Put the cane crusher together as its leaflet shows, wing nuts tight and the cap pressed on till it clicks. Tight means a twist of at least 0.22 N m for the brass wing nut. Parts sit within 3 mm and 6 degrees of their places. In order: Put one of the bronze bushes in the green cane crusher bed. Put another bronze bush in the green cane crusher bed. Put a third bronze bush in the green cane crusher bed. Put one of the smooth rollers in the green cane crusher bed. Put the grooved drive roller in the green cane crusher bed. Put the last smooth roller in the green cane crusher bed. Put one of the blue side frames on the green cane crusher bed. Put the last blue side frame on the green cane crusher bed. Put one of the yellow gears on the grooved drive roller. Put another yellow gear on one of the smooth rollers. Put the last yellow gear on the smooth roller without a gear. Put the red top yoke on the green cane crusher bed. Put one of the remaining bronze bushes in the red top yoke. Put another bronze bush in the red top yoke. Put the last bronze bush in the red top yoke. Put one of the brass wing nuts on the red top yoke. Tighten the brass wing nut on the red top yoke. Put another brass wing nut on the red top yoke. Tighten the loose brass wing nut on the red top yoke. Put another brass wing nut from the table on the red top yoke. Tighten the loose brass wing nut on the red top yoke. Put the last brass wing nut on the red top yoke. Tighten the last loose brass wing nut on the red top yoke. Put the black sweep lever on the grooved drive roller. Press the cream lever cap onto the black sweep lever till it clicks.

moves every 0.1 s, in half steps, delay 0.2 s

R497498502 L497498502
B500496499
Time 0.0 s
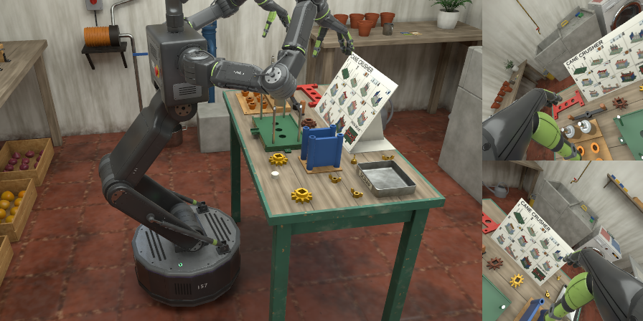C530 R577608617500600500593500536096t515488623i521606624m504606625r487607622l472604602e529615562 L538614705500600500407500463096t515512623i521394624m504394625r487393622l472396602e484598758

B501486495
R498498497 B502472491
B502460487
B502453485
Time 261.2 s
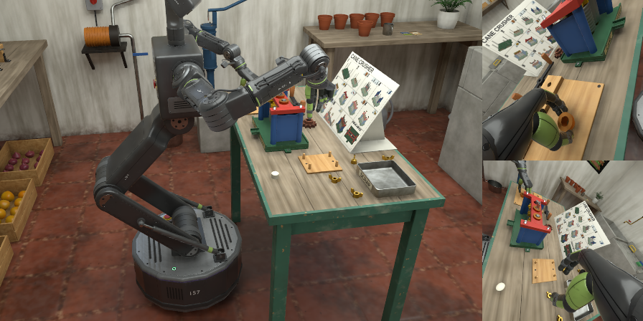C530 R558639564500600501543499591044t515517624i524577625m506576625r490540566l479539560e486622524 L511695730500600500412500547033t515478624i524431626m506430625r490459566l479460559e430632784

Lt500490498i499505498m500504498r500500498l500500499
Lt501483496i499507498m500507497r500500497l500500497
Lt501480495i498509498m500509497
Lt502480495i499510498r500500497
L500494500m499510497r500500497l501499498
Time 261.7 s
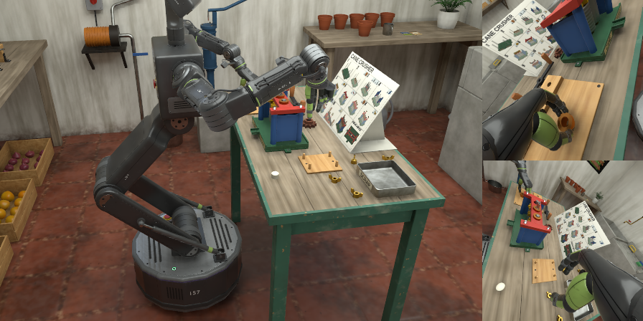C530 R558639564500600501543499591044t515517624i524577625m506576625r490540566l479539560e486622524 L511695730500600500412500547029t515477624i524433625m506432625r490459564l479460558e430632784

L500484500t502480495i499511497l501499498
L500472500r500500497l501499498
L498460501t502479494m500510496l500500498
L500450500i498510497r500499497l500500498
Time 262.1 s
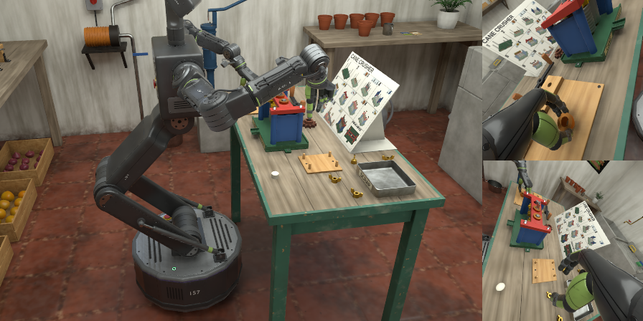C530 R558639564500600501543499591044t515517624i524577625m506576625r490540566l479539560e486622524 L511693730500600500412500547028t516476624i524434625m506432625r490459561l479459555e429631784

L500456500l500500498
L500470500
L498484501r500499498l500499498
hold
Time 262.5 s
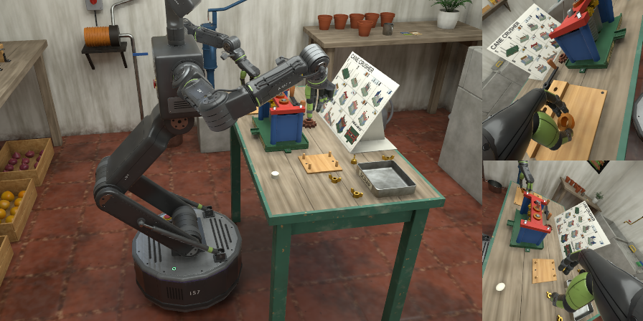C530 R558639564500600501543499591044t515517624i524577625m506576625r490540566l479539560e486622524 L511684730500600500412500547028t516476624i524434625m506432625r490459558l479459553e428630784

hold
Lr499499499
L501496502
L502480499
L504460492
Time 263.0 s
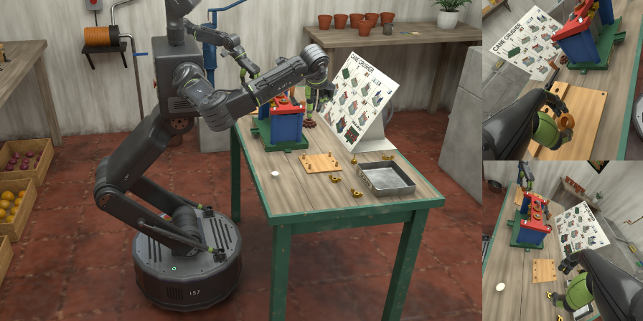C530 R558639564500600501543499591044t515517624i524577625m506576625r490540566l479539560e486622524 L511683730500600500412500547028t516476624i524434625m506432625r490458556l478458551e428630784

L511444472
L520436447e560474500
L528440427500498500500
L532448416
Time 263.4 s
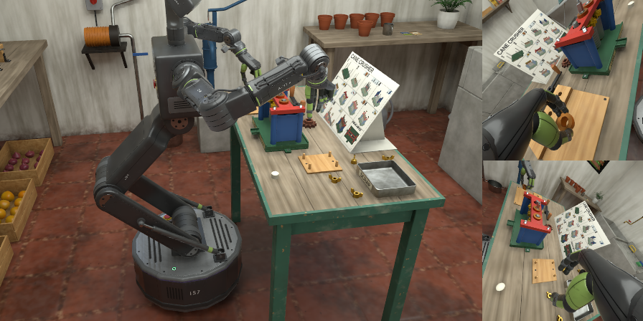C530 R558639564500600501543499591044t515517624i524577625m506576625r490540566l479539560e486622524 L513674726500600500411500547028t516476624i524434625m506432625r490457556l478458551e435627784

L534452409500498500500
L534452409
L533452410500498500500e605450456
L533452410e599444445
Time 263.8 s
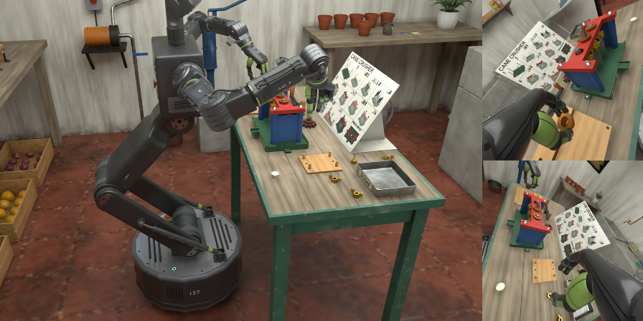C530 R558639564500600501543499591044t515517624i524577625m506576625r490540566l479539560e486622524 L520663707500600500411500545028t516476624i524434625m506432625r490457556l478458551e458619780

L534452412499498498500
L532452413499498498500
L532452413
L532456413500498500500
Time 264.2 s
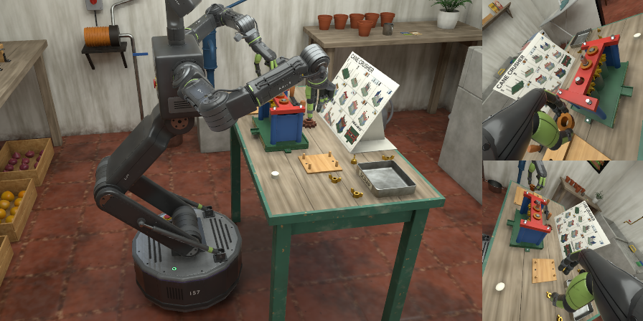C530 R558639564500600501543499591044t515517624i524577625m506576625r490540566l479539560e486622524 L528652687500600500410500544028t516476624i524434625m506432625r490457556l478458551e479608767

L529472418e558464424
L525492426
L515514456
L504528485
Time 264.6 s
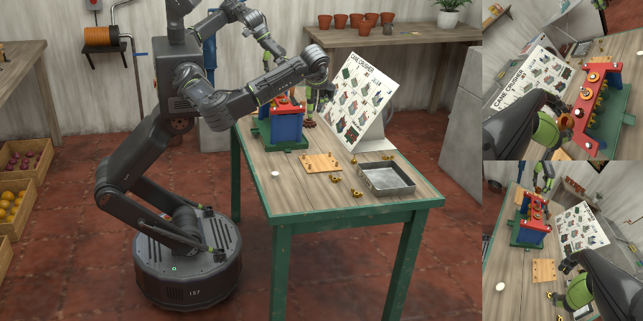C530 R558639564500600501543499591044t515517624i524577625m506576625r490540566l479539560e486622524 L536645668499600500410499543028t516476624i524434625m506432625r490457556l478458551e492601751

L498520501t501480495
L495506504499500498500
hold
hold
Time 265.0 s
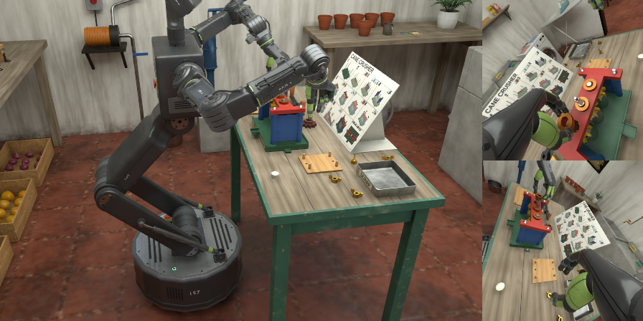C530 R558639564500600501543499591044t515517624i524577625m506576625r490540566l479539560e486622524 L537650664500600500410500543028t516476624i524434625m506432625r490457556l478458551e494603749

hold
hold
hold
L496496505
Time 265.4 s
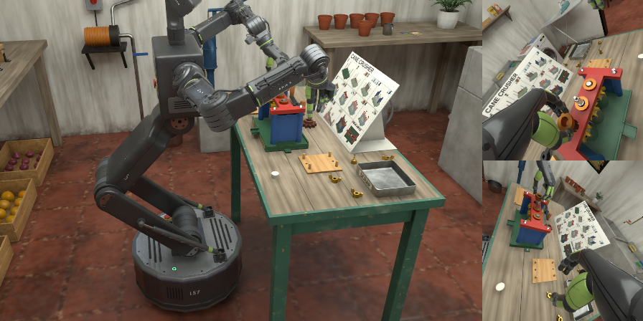C530 R558639564500600501543499591044t515517624i524577625m506576625r490540566l479539560e486622524 L537650664500600500410500543028t516476624i524434625m506433625r490457556l478458551e494603749

hold
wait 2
L498500501
L498504501
L497510500
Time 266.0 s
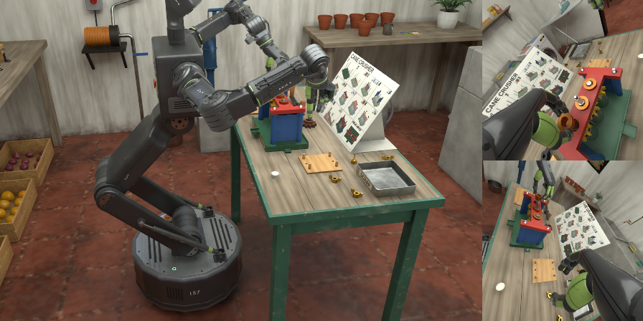C530 R558639564500600501543499591044t515517624i524577625m506576625r490540566l479539560e486622524 L537650664500600500410500543028t516476624i524434625m506433625r490457556l478458551e494603750

L496514501
L497516502
L497516502
L497514500
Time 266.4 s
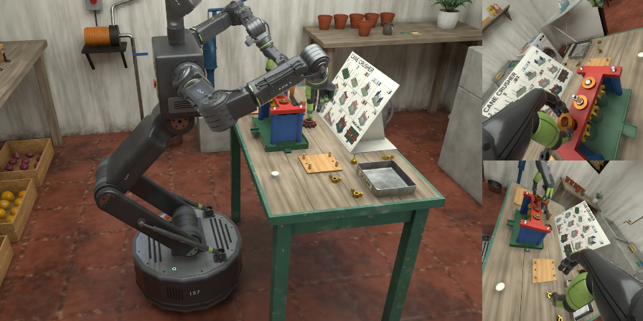C530 R558639564500600501543499591044t515517624i524577625m506576625r490540566l479539560e486622524 L537653664500600500410500543028t516476624i524434625m506433625r490457556l478458551e495605750

L498510501
L497506502
Lt501479494m500509497
hold
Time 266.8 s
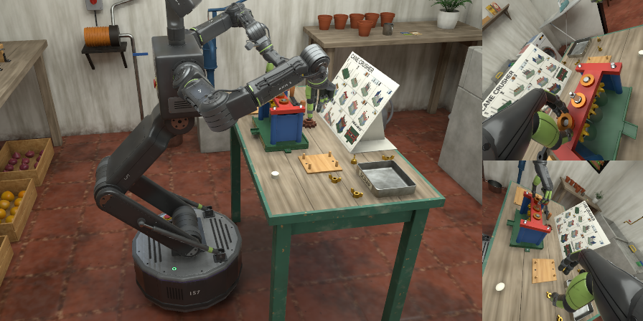C530 R558639564500600501543499591044t515517624i524577625m506576625r490540566l479539560e486622524 L537656664500600500410500543028t515476624i524434625m506433625r490457556l478458551e495606750

hold
L497508500
L497516500t501484496i498508498m500508498
L496512501t500495499i499503499m500503499
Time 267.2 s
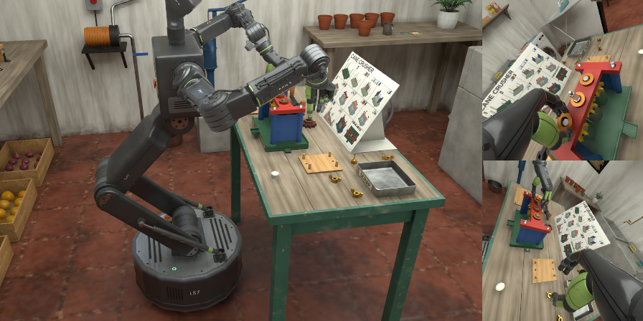C530 R558639564500600501543499591044t515517624i524577625m506576625r490540566l479539560e486622524 L537656664500600500410500543028t515476624i524434625m506432625r490457556l478458551e496607750

Lt500501500i500499500m500499500
Lt500503500i500497500m500497500
Lt501504500i500495500m500495500
L498500501t501508500i500488500m500490500r500501502l500502504
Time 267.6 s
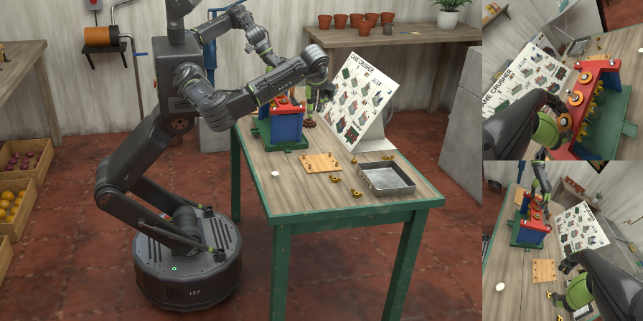C530 R558639564500600501543499591044t515517624i524577625m506576625r490540566l479539560e486622524 L537658664500600500410500543031t514478624i524433625m506431625r490457556l478458551e496608750

Lt500505500i500487500m500490500r500502506l500501503
Li500488500m501491500r500501505l501502506
Li500492500l501501504
Lr500500502l500500503
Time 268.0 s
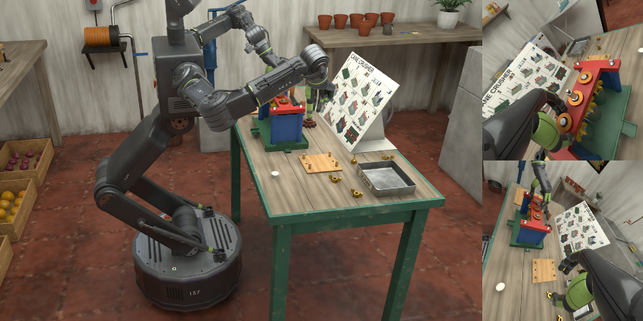C530 R558639564500600501543499591044t515517624i524577625m506576625r490540566l479539560e486622524 L537658664500600500410500543047t515484624i524422625m506422625r490459560l478460554e496608750

Li500498500m500502500r500500502l500500502
Lt500499500m500504500
Li500501500r500500502l501500502
Lr500500502
Li500502500l501500501
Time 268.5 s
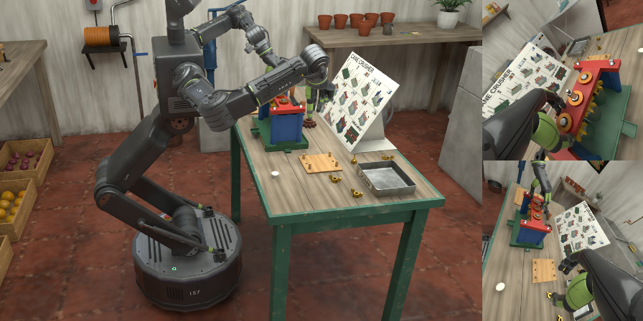C530 R558639564500600501543499591044t515517624i524577625m506576625r490540566l479539560e486622524 L537658664500600500410500543049t515484624i524419625m507421625r490459564l479461559e496608750

L497500502i500503500r500501501
Li500503501m499502500r500501501
R497498500 Li500504501
R498498497500502500500
R498498497 Li500505500
R498498494500502500500
R498500491500504500500 Lm501499500
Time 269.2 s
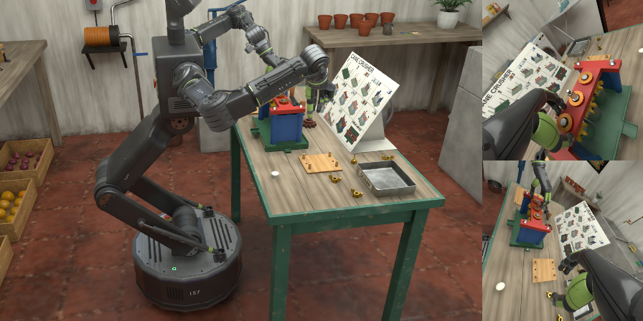C530 R558639563500600501543499590044t515517624i524577625m506576625r490540566l479539560e486622524 L537658664500600500410501543047t515484624i524420626m506423625r490460566l479461559e496608750

R497500490 Li499504499
R497502490500504500500
R498502487502504499500
R498502484502506499500e489502498
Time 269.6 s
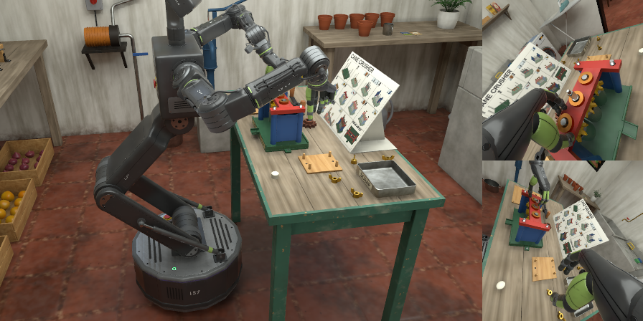C530 R558639561500600501545499589044t515517624i524577625m506576625r490540566l479539560e485623523 L537658664500600500410501543046t515484624i524424625m507422625r490460566l479461559e496608750

R498504484502506499500e489500498
R498506487503504500500e492504499 Li500500501
R496508485503504500500e493506500 Li500499501m499501501
R498508484503506500500e493508498
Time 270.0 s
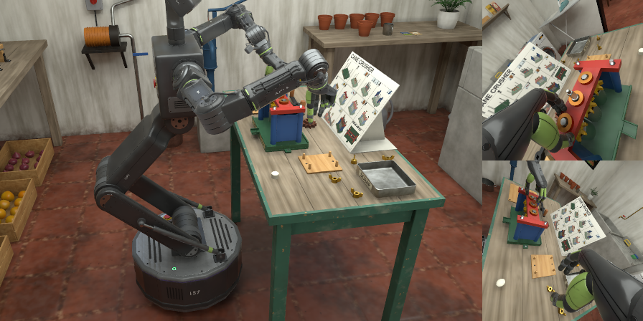C530 R558641557500600503549498587044t515517624i524577625m506576625r490540566l479539560e483624523 L537658664500600500410500543045t515484624i523425625m507422625r490460566l479461559e496608750

R499508486503506500500e494508499 Li501498500
R501512484503506500500e494510499 Li501498500
R501512484503504500500e494512499 Li501497500
R500514487504504502500e496512498
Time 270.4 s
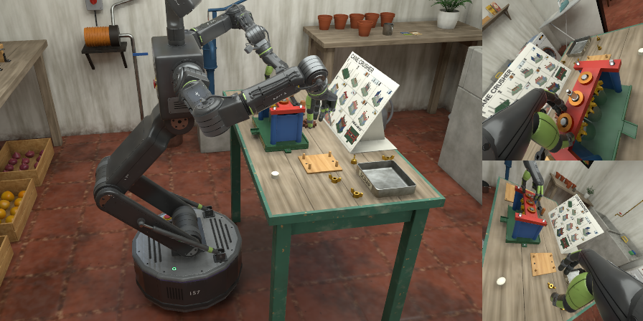C530 R558643554499600505552496585044t515517624i524577625m506576625r490540566l479539560e481626522 L537658664500600500410500543045t515483624i523425626m506423626r490460566l479461559e496608750

R501516492506504501500 Li500499500m501499500
R504516495506504501500
R504518495504502502500e497508500
R506518498504500502500
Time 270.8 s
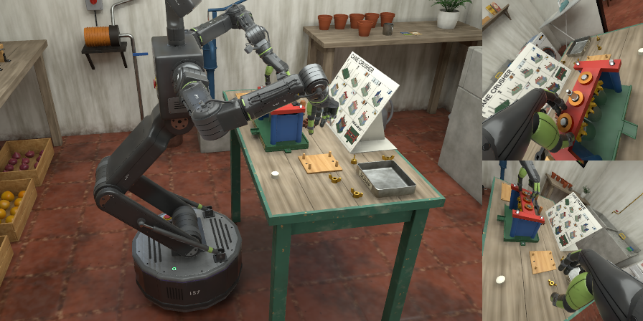C530 R559647551499600509555493583044t515517624i524577625m506576625r490540566l479539560e481629522 L537658664500600500410500543046t515483624i524423626m506423625r490460566l479461559e496608750

R508518501506500501500e500500500
R508516504e500498500
R509516506503500500500e503492500
R512514509506500501500e520538507 Li499500500e505498496
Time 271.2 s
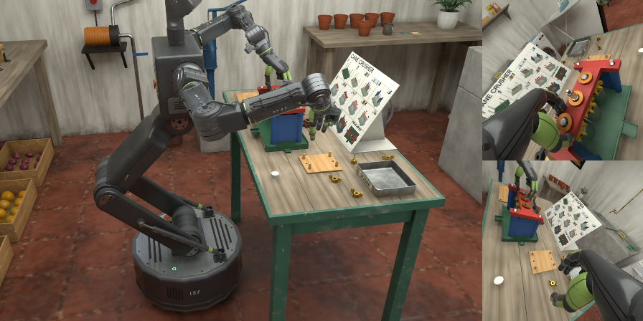C530 R561652551498599512555491583044t515517624i524577625m506576625r490540566l479539560e481629522 L537658664500600500410500543046t515483624i524422625m507423625r490460566l479461559e496608750

R511514512503498500500e512500503
R514518515504498502500e516500505
R520520520504496502500e537554512 Lm499500500e505500496
R521520522503496500500e538556514 Le505500496
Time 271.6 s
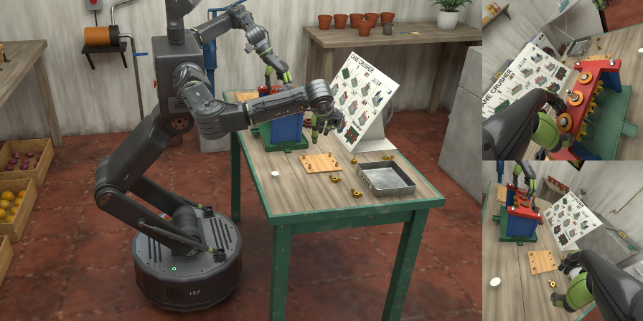C530 R563654552497599514555490583044t515517624i524577625m506576625r490540566l479539560e482627522 L537658664500600500410500543046t515483624i523422625m507423625r490460566l479461559e496608750

R520512520500496500500e538558514 Le504500495
R516502518499496498500e535556514 Le504500495
R515502516497496500500e535556514 Le504500495
R514500515497496500500e535556514 Lm500499500e504500495
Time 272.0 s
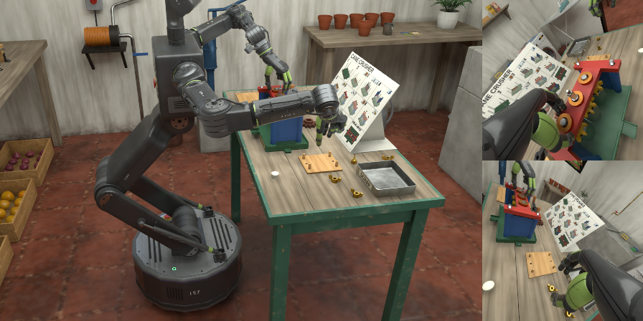C530 R567657555496599515553489584044t515517624i524577625m506576625r490540566l479539560e487626524 L537658664500600500410500543046t515483624i523423625m506423625r490460566l479461559e496608750

R514498512497496500500e534556515 Le504500495
R514494512494496499500e532554513 Li501500500e504500495
R511492512494496499500e516474511 Lm501500500
R510492510494496499500e508450511
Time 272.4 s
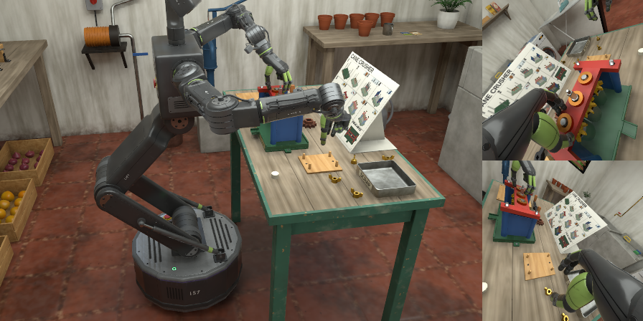C530 R571658558497599513550490586044t515517624i524577625m506576625r490540566l479539560e491625526 L537658664500600500410500543046t515483624i523423625m506422625r490460566l479461559e496608750

R511488504493498498500e506430515
R510490503493500498500e504424519
R508490501493500498500
R506490501494500499500
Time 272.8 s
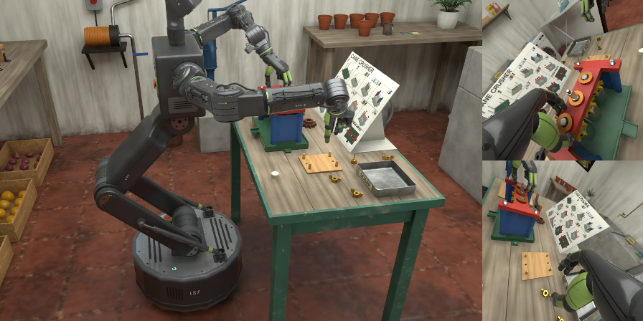C530 R574656560497600509548494588044t515517624i524577625m506576625r490540566l479539560e493612529 L537658664500600500410500543046t515483624i524423625m507422625r490460566l479461559e496608750

R504492499494498499500 Li499501500
R504490499 Lm499500501
R503490500496500498500e505486506
R503490500494500499500
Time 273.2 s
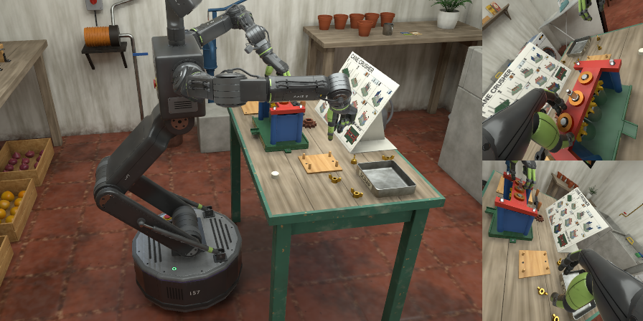C530 R576655560498600505547497588044t515517624i524577625m506576625r490540566l479539560e494608531 L537658664500600500410500543046t515483624i524423625m507422625r490460566l479461559e496608750

R503490500494500499500
R502494499496500498500
R499494498 Li500499500
R497494500499500498500
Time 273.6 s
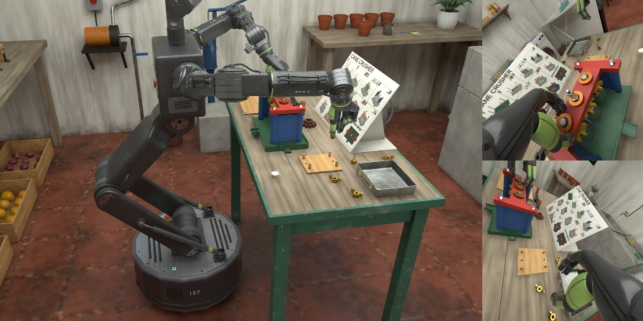C530 R577653559499600501547499588044t515517624i524577625m506576625r490540566l479539560e495606532 L537658664500600500410501543045t515483624i523423625m506423625r490460566l479461559e496608750

R498494501
hold
hold
hold
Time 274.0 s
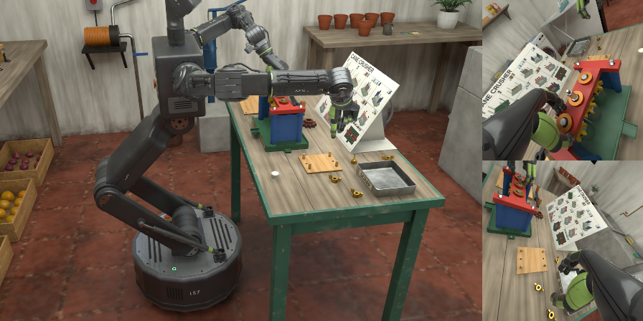C530 R577653559500600501547499588044t515517624i524577625m506576625r490540566l479539560e495606532 L537658664500600500410500543046t515483624i523422625m506423625r490460566l479461559e496608750

hold
hold
hold
R498496504 Lm501500500
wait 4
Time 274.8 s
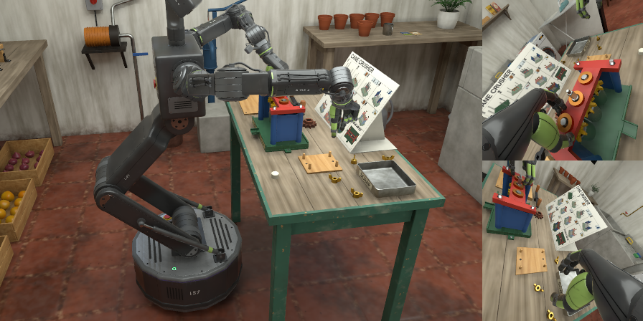C530 R578653559500600501547500588044t515517624i524577625m506576625r490540566l479539560e495605532 L537658664500600500410500543046t515483624i523422625m507423625r490460566l479461559e496608750

R497496500
R495494496497502500500 Li501500500m499500500
R494492492
R492490489500502500500
R489488486500502500500 Li500501500
R487486480499504498500e485496494
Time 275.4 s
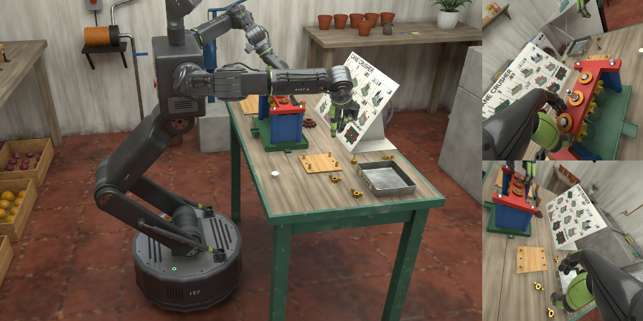C530 R577652558500600500548500588044t515517624i524577625m506576625r490540566l479539560e494606531 L537658664500600500410500543046t515483624i524422625m506423625r490460566l479461559e496608750

R485484476499506498500e482494493
R482482476499506498500e481498492
R480484473499504498500e480502490
R477484470499504498500e477504490
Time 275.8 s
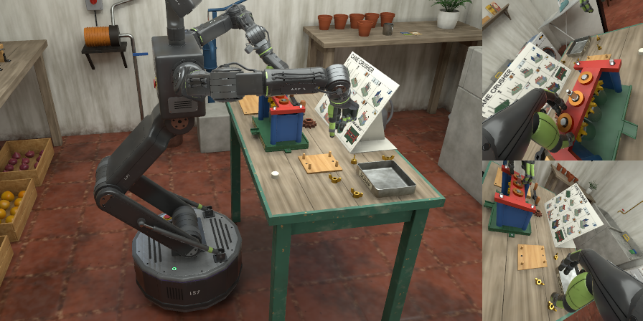C530 R574649553501600499551500586044t515517624i524577625m506576625r490540566l479539560e490605529 L537658664500600500410500543046t515483624i524423625m506423625r490460566l479461559e496608750

R476484468500506500500e474506489
R474484469502506499500e476508488 Lm501499500
R473486470502506499500e476508488 Lm501499501
R471490472501506502500e476512488
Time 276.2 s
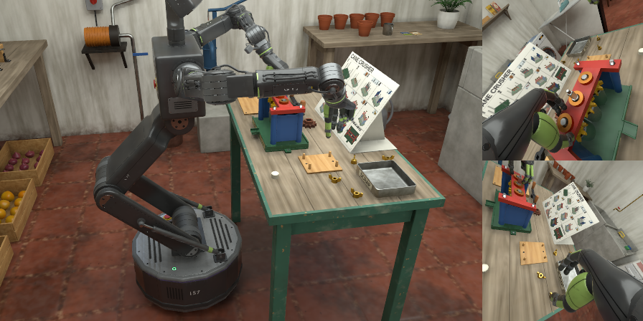C530 R570646546502600500555499584044t515517624i524577625m506576625r490540566l479539560e484607527 L537658664500600500410500543046t515483624i524423625m506423625r490460566l479461559e496608750

R471492472501506502500e476516488
R472494473503506500500e476518488
R470496477504504502500e477520490
R473498480504502502500 Li500499500
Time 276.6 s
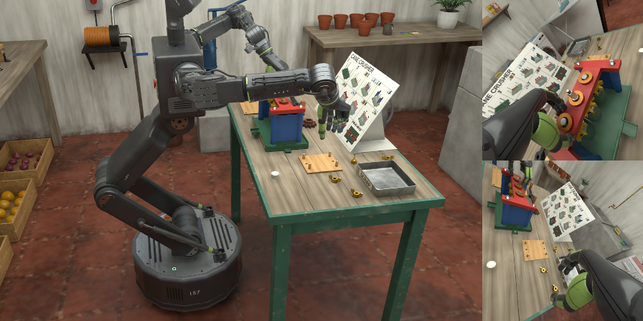C530 R565645539502600501558498581044t515517624i524577625m506576625r490540566l479539560e479610524 L537658664500600500410500543045t515483624i524423625m507423625r490460566l479461559e496608750

R475502486504502502500 Lm500499500
R478502491506502501500e486528491 Lm499499500
R481504494506500501500e491532492
R483504498504498502500e494530495
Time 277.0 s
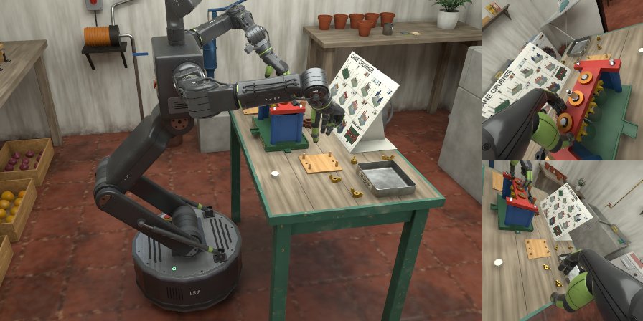C530 R559645535501600505560495580044t515517624i524577625m506576625r490540566l479539560e475615522 L537658664500600500410500543046t515483624i524423625m507423625r490460566l479461559e496608750

R485504504502496503500e498530497
R489502508504496502500e505530496
R493502510504496502500e506528498
R495500514503494500500e509524498 Lm500500501
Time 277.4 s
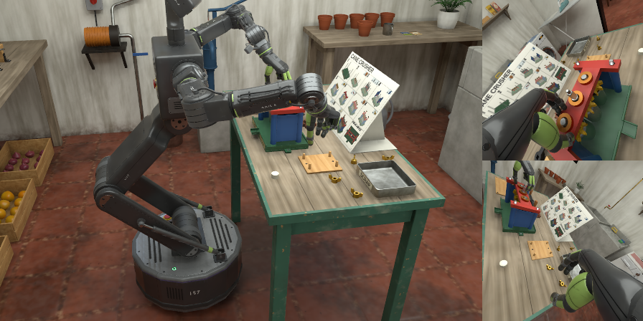C530 R556646535500600509559493581044t515517624i524577625m506576625r490540566l479539560e475622521 L537658664500600500410500543046t515483624i524422625m506422625r490460566l479461559e496608750

R498498517501494502500e514524499
R499494518501492502500e517520502
R502492519498492501500e518516504
R502490519497492500500
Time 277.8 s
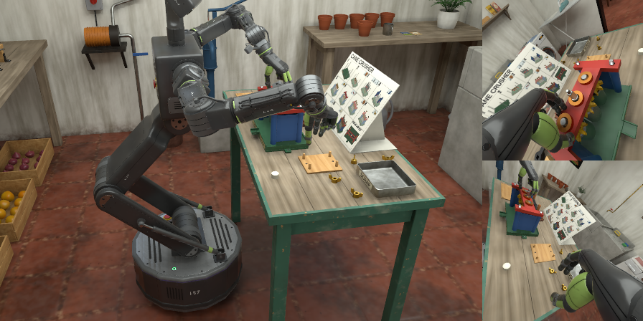C530 R556647537499599511556492583044t515517624i524577625m506576625r490540566l479539560e477626521 L537658664500600500410500543046t515483624i524422625m506422625r490460566l479461559e496608750

R502486519497492500500
R504484519497494500500
R503484518497494500500e518504504 Lm501499500
R503482518496494498500e519502506
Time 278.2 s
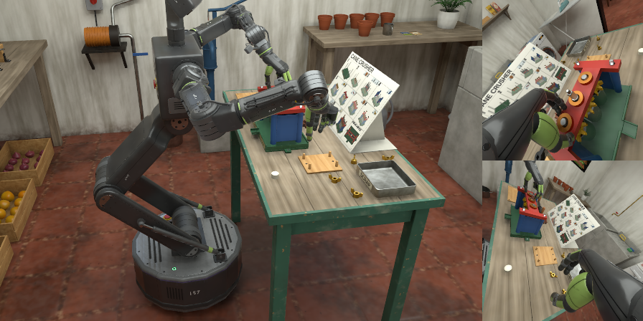C530 R556645541498600509550493586044t515517624i524577625m506576625r490540566l479539560e481629522 L537658664500600500410501543046t515483624i524422625m506423625r490460566l479461559e496608750

R502480516494494499500e514494505 Le502500496
R501482514494494499500e514492505 Le502502496
R500480513496494498500e514494505
R501482512496496498500e511494504 Le501500494
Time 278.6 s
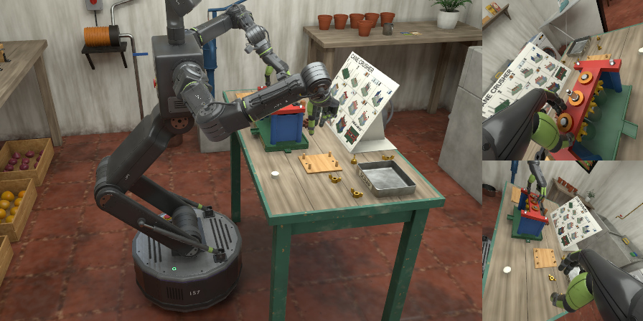C530 R557641544498600506547496588044t515517624i524577625m506576625r490540566l479539560e485628523 L537658664500600500410500543046t515483624i524422625m507423625r490460566l479461559e496608750

R500484510494498499500 Lm500500501
R499482508496498498500 Li499501500
R500486507496496498500
R499488506 Lm499500501
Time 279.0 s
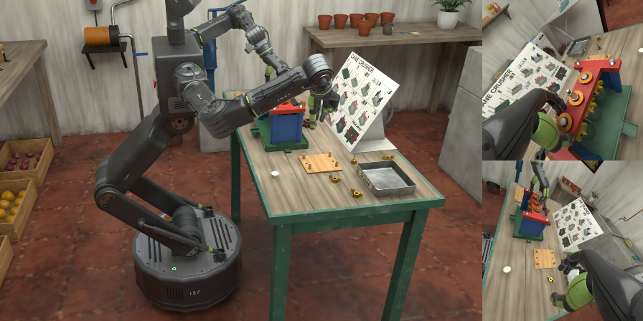C530 R558638546499600502544498590044t515517624i524577625m506576625r490540566l479539560e487627524 L537658664500600500410500543046t515483624i524422625m507423625r490460566l479461559e496608750

R498490504
R498492504497500500500 Li501500500
Lm500499500
hold
